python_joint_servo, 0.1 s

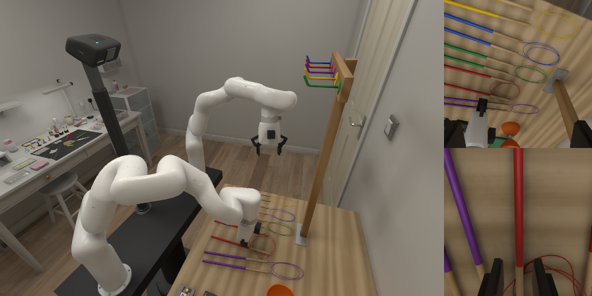R joints 50 32 -12 104 12 49 -154, 487 22 72, -7 0 -100, -8 100 1, 26. L joints 146 -19 -146 82 -175 -76 -69, 491 333 334, 12 -25 -96, 91 42 0, 89. Camera 663 -493 898, -39 75 -54, 90 43 -5
right.servo_j([0.866, 0.551, -0.216, 1.818, 0.210, 0.852, -2.687])
right.gripper.move(0.026)
left.servo_j([2.541, -0.326, -2.552, 1.438, -3.062, -1.323, -1.202])
left.gripper.move(0.089)

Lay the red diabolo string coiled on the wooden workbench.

right.servo_j([0.896, 0.449, -0.245, 1.808, 0.183, 0.966, -2.661])
left.gripper.move(0.088)
